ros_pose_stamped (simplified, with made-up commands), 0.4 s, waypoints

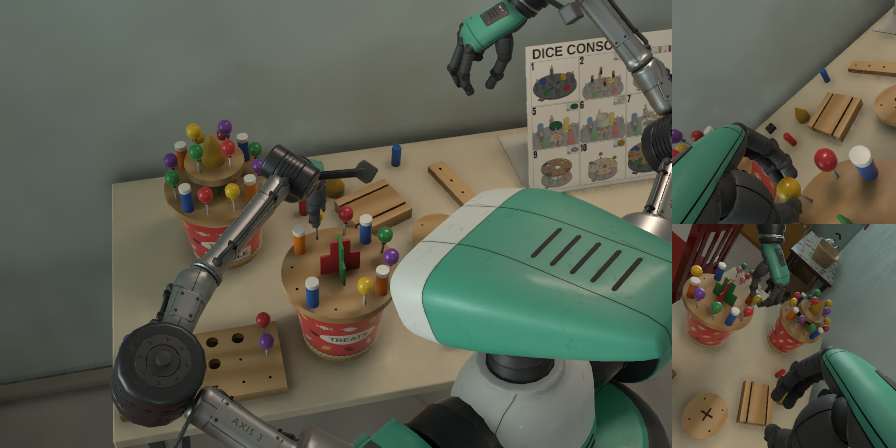R 478 -370 357, -1 0 -100, 49 87 -1, 22, tips 15 28 125, 24 65 126, 7 65 126, -10 40 66, -22 40 59. L 531 -59 226, -4 -6 -100, -75 66 -1, 17, tips 15 -31 124, 24 -62 125, 6 -63 125, -10 -43 56, -22 -42 51. Base. Camera -137 486 1126, 51 -45 -73, -66 -75 0
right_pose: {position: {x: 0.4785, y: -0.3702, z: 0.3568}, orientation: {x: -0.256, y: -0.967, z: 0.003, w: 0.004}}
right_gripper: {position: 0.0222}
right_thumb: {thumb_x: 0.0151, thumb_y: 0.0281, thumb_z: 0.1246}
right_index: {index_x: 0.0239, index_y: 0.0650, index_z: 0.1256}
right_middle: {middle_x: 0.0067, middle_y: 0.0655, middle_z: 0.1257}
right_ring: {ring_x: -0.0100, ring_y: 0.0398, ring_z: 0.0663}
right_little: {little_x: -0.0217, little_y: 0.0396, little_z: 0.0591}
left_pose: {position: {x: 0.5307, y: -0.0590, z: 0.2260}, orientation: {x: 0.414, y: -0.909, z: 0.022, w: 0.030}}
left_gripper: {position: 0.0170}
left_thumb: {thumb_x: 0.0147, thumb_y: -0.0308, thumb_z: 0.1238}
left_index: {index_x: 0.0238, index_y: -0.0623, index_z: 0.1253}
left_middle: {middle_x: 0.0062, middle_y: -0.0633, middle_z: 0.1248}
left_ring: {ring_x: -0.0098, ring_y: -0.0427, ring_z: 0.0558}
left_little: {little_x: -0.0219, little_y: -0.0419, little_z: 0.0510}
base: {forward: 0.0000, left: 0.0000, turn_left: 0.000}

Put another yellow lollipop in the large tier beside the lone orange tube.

right_pose: {position: {x: 0.4785, y: -0.3701, z: 0.3570}, orientation: {x: -0.256, y: -0.967, z: 0.003, w: 0.004}}
right_middle: {middle_x: 0.0067, middle_y: 0.0650, middle_z: 0.1257}
right_little: {little_x: -0.0210, little_y: 0.0397, little_z: 0.0587}
left_pose: {position: {x: 0.5297, y: -0.0591, z: 0.2165}, orientation: {x: 0.415, y: -0.909, z: 0.022, w: 0.029}}
left_gripper: {position: 0.0023}
left_thumb: {thumb_x: 0.0159, thumb_y: -0.0437, thumb_z: 0.1200}
left_index: {index_x: 0.0227, index_y: -0.0557, index_z: 0.1233}
left_middle: {middle_x: 0.0060, middle_y: -0.0578, middle_z: 0.1227}
left_ring: {ring_x: -0.0107, ring_y: -0.0426, ring_z: 0.0560}
left_little: {little_x: -0.0213, little_y: -0.0411, little_z: 0.0518}
